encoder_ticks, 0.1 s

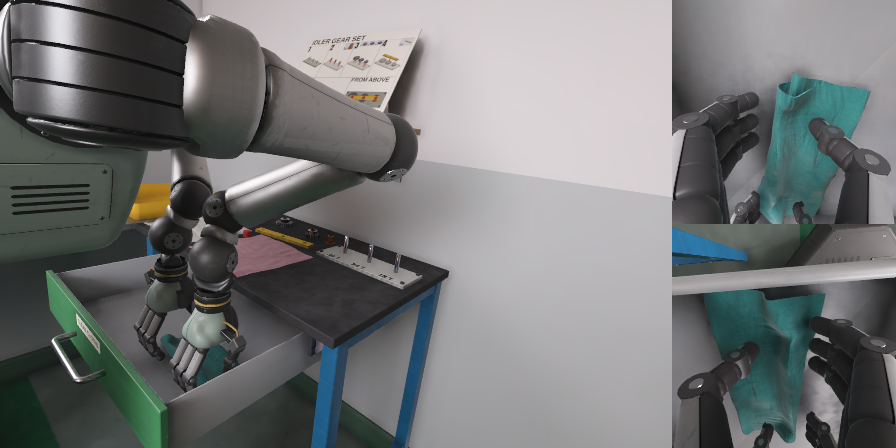R joints 86 7 -126 126 -61 -24 24, 267 -51 698, 0 0 -100, -100 -1 0, 49, tips 0 -34 145, 23 33 147, 0 33 146, -23 32 147. L joints 84 17 -126 130 -64 -28 18, 269 100 696, 1 1 -100, 100 -1 1, 50, tips 0 34 145, 23 -33 147, 0 -33 147, -23 -33 147. Torso joints 665. Base. Camera -30 -536 1153, 76 60 -25, 64 -76 11
3030,2129,616,3481,1351,1779,2317,49,0,-34,145,23,33,147,0,33,146,-23,32,147,3001,2245,619,3526,1318,1727,2247,50,0,34,145,23,-33,147,0,-33,147,-23,-33,147,665,0,0,2048

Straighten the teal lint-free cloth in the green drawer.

3029,2128,616,3483,1350,1778,2320,50,0,-34,145,23,33,147,0,33,146,-23,33,147,3001,2241,621,3529,1315,1727,2254,50,0,35,145,23,-33,147,0,-33,147,-23,-33,147,665,0,0,2048
